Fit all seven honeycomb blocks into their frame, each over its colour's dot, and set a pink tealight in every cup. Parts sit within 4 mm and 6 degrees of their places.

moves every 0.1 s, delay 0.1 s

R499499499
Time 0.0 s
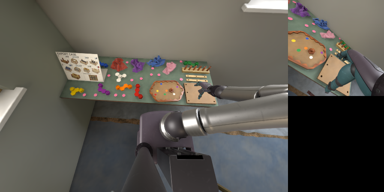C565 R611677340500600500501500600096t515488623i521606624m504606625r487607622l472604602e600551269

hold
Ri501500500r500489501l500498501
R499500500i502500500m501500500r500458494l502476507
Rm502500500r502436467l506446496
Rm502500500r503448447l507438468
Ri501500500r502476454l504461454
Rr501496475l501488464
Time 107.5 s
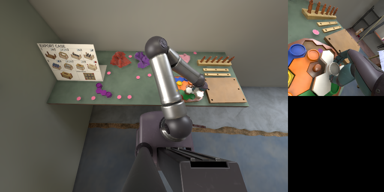C565 R611681347501600499595499531039t515519624i523574625m507573625r490543556l478542551e514579342

hold
hold
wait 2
R501501499
R501503500501499500500
R501505500
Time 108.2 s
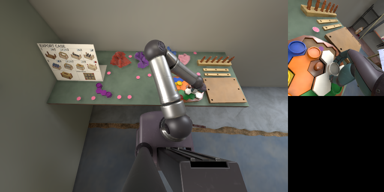C565 R611684347501600500595499530039t515519624i523574625m507573625r490543556l478542551e514583344

R500506500
R500506499
R500507499
R500506499
R500506499
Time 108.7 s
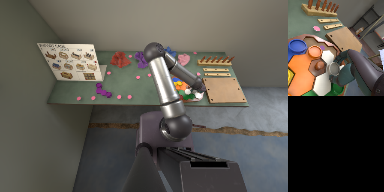C565 R611687347501600500595499531039t515519624i523574625m507573625r490543556l478542551e513587345

R500506499
R500506499
hold
hold
R500501499
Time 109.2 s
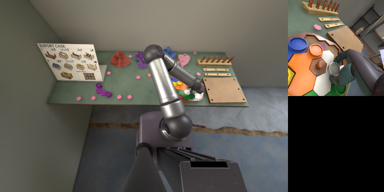C565 R611689347501600500595499531039t515519624i523574625m507573625r490543556l478542551e513590346

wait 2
Rt501510499i500494499m500495499
Rt500502500i500499500m500499500
Rt500498500i500502500m500502500
Rt500497500i499504500m500504500
Rt500494500i500507500m500507500r500500501l500500501
Rt500493500i500506500m500507500r500500503l500499504
Rt500493500r500499504l501497504
Rt500494500m499502500r500498507l500499504
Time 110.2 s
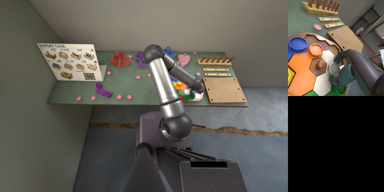C565 R611689347501600500595499531054t515513624i523581625m507582625r490542559l478540554e513589346

R501496499500499500500t500495500r500499504l500500502
R500484499500497500500i501500500r500501504l501500502
R496469499500494500500t500499500r500500502l501500502
R480459499501489500500t500502500r500500502
R463458498501484500500t500503500l500500502
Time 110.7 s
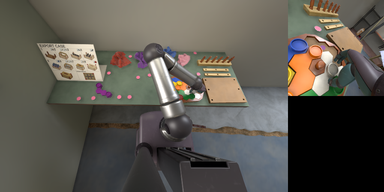C565 R610683347501600500594499535058t515509624i524581625m506582625r490541564l479540557e511582342

R447467497500479500500r500499501
R438478497500476500500r500499501
R433488497500475500500t500501500l501500501
R431494497500475501500r500500501
R431497496500476501500
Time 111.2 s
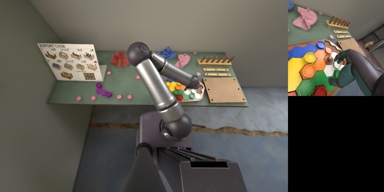C565 R586672347501600501578499562056t515511624i524581625m506582625r490540566l479539559e489576326

R431499496500476501500e455494449
R432499496500476500500e459493444
R432500497500475500500
R432500497500475501500
R432500497500475501500
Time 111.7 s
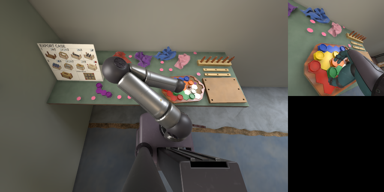C565 R556671346501600501551499586055t515512624i524581625m506582625r490540566l479540559e471574303

R431499497500475501500
R431499497500475501500
R431499497500476501500
R432500497500476500500
R432500497500476500500e500490448
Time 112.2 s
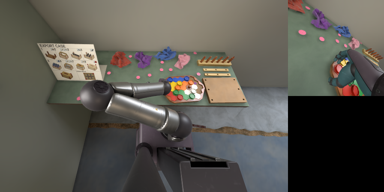C565 R527671345500600501517499599055t515512624i524581625m506582625r490540566l479540559e464571276

R431500497500475500500
R431499497500475501500
R431499497500475501500
R431499497500475501500
R431499497500476500500
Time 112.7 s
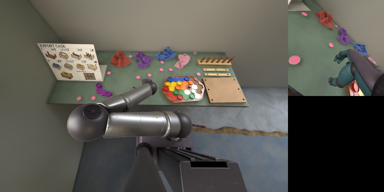C565 R497671344500600501480499598055t515512624i524581625m506582625r490540566l479540559e465568259

R432499497500476500500
R432499497500476500500
R432500497500475501500
R431500498500475501500
R431500498500475501500
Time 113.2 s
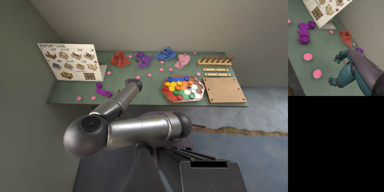C565 R467671343500600501446500584055t515512624i524581625m506582625r490540566l479540559e466567254

R431501498500476500500
R432503497500476500500
R433507497500476500500
R434514497500476501500
R440522498500479501500e484529516
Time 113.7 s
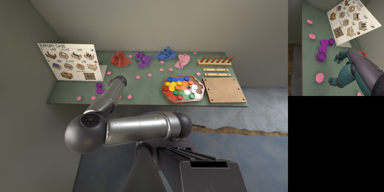C565 R437673343501600500420500560055t515512624i524581625m506582625r490540566l479540559e464571258

R457530499500484501500e483533514
R476531499500490501500
R491522499500495501500
hold
hold
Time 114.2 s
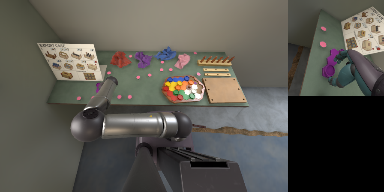C565 R423684342500600500410500543055t515512624i524581625m506582625r490540566l479540559e459581262

hold
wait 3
R502499500
hold
hold
hold
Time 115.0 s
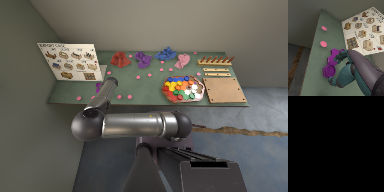C565 R423684342500600500410500543055t515512624i524581625m506582625r490540566l479540559e459581263

R500506502
R500513504
R500521504
R501524503
R500519501
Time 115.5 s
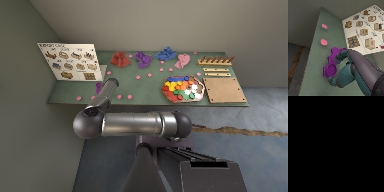C565 R423690344500600500410500543055t515512624i524581625m506582625r490540566l479540559e457585265

R501513500
hold
hold
hold
Rt500505500i500495500m500495500
hold
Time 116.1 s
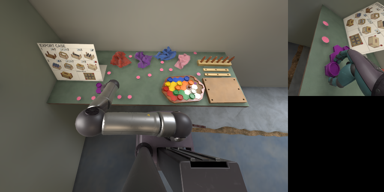C565 R423693344500600500410500543055t515512624i524581625m506582625r490540566l479540559e456588266

Rt500505500i500495500m500495500
Rt500504500i500495500m500495500
Rt500504500i500495500m500495500
Ri500495500m500495500
Rt500499500i500501500m500495500
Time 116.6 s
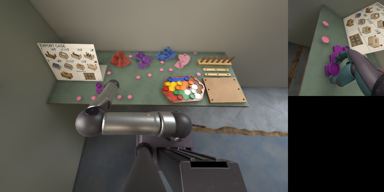C565 R423693344500600500410500543042t515517624i524574625m506574625r490540566l479540559e456588266

Rt500506499i499498499m500498499r500500499
Rt501513498i499495499m500496498r500500497l500500498
Rt501520496i499491498m500494497
Rt501518497i499492499m500493498r500500497l501500497
Ri499490499m500491498r500500497
Rl501501498
Rr500500497l500500498
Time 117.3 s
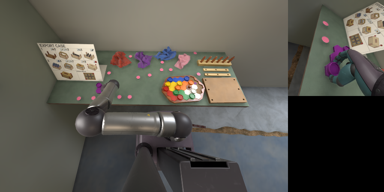C565 R423693344500600500410500543039t515519624i524573626m506572625r490540562l479540555e456588266

Rt501518497i499491498l500500498
hold
R501497499r500501497l500501498
R501481499500502500500e504488494
R503462500500505500500e509474489
R514446502500512500500t502518496r500501498l500501498e516460484
R527441504500519500500e521454481
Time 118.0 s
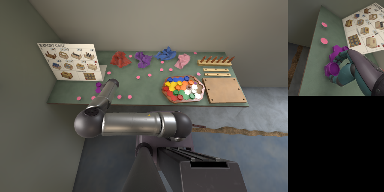C565 R423686344500600500411500546039t515519624i524573625m506573625r490541558l478541552e459581263

R539450507500525500500e522458481
R545463508500527500500r499501499e519467483
R549477509500529499500e516475486
R551485510501529499500e513482489
R552490510501529499500e510486492
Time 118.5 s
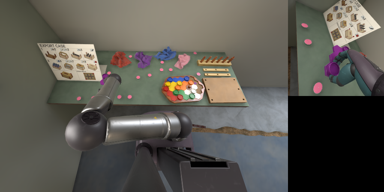C565 R440669347500600500434500575039t515519624i524573625m506573625r490542556l478542551e467566256

R553493511501529500500e508489496
R553496510500529500500e507490499
R553498510500529500500
R554499510500529499500
R554499511501529499500
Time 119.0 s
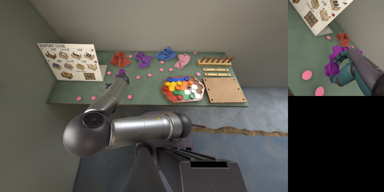C565 R462666352500600500472500596039t515519624i524573625m506573625r490542556l478542551e470561256

R554500511501529499500e495507502
R553500510501529500500e487519498
R553500510501529500500e481529497
R554499510500529500500e478535498
R554499511500529499500e478538503
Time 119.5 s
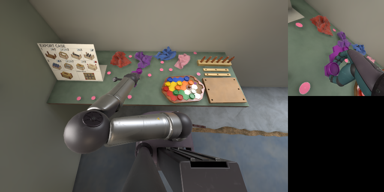C565 R484667356501600501514499599039t515519624i524573625m506573625r490542556l478542551e465568256

R554499511500529499500e479539509
R554499510501529499500e481538514
R554499510501529500500e482537520
R554499510500529500500e484536526
R554500511500529500500
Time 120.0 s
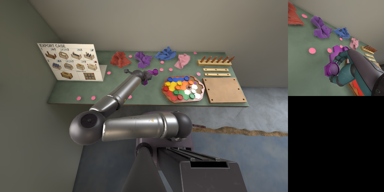C565 R507666360501600500554499584039t515519624i524573625m506573625r490542556l478542551e458583264

R553500510500529499500
R553499510500529499500
R553499510500529499500e497529544
R554499510500529499500e501528548
R554500510500529499500e505527551
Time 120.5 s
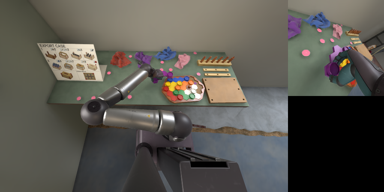C565 R530666365502600499585499553039t515519624i524573625m506573625r490542556l478542551e456595282

R554499510500528499500e509524552
R554499510500528499500e514523555
R554499510501528499500e519519555
R554499510501529500500e523520556
R553499510500529500500
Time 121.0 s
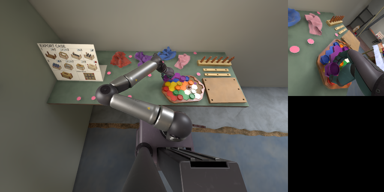C565 R555667370502600499600498509039t515519624i524573625m506573625r490542556l478542551e462604305

R553499510500529500500
R553499510500529499500
R554499509500529499500e544512553
R554499509500529500500e548513551
R554500509500528500500e552512548
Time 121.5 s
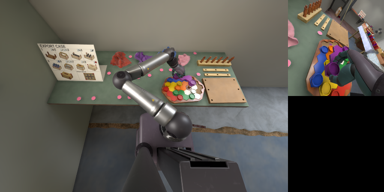C565 R575666374502600498596498471039t515519624i524573625m506573625r490542556l478542551e479610329

R554499510500528500500e558509546
R554501510500528500500e561508542
R554501510500529500500e567507539
R555504510500529500500e572506534
R556507510500528500500e575506528
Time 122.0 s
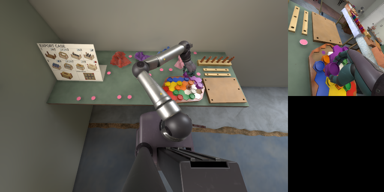C565 R597667378500600497575498434039t515519624i524573625m506573625r490542556l478542551e506613346

R550515508501524500500
R541522506501518500500
R525519503501511500500
R512511501500505500500
hold
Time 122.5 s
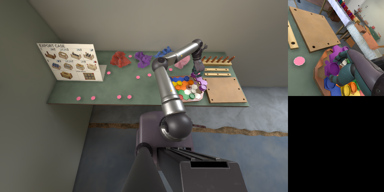C565 R615673381500600497552498415039t515519624i524573625m506573625r490542556l478542551e527616352

hold
hold
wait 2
R499499500
hold
hold
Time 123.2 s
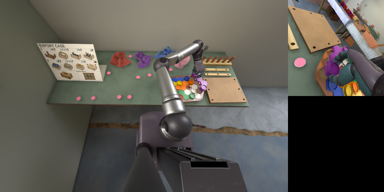C565 R615674382500600497552498415039t515519624i524573625m506573625r490542556l478542551e528616352

hold
R501509500
R501518500499500500500
R501526500
R501526499e506517500
R501519499
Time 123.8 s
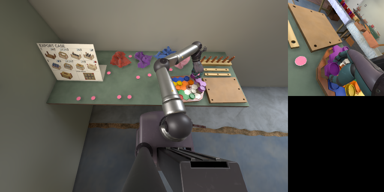C565 R615680382500600496552497415039t515519624i524573625m506573625r490542556l478542551e529620352

hold
hold
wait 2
R501500499
R501502499500500501500
R501503499
